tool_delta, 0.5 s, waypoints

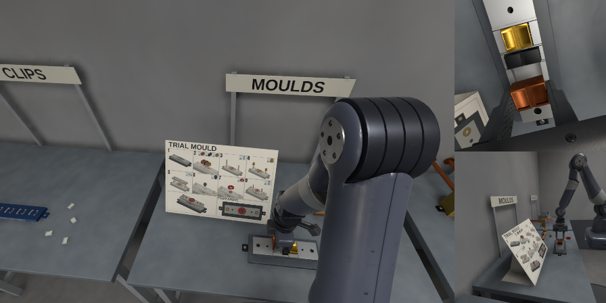R 165 708 309, -1 100 0, -5 0 -100, 39. Base. Camera 796, 0 69 72, 100 0 0

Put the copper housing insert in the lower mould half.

R508500509500501506490 B500500500
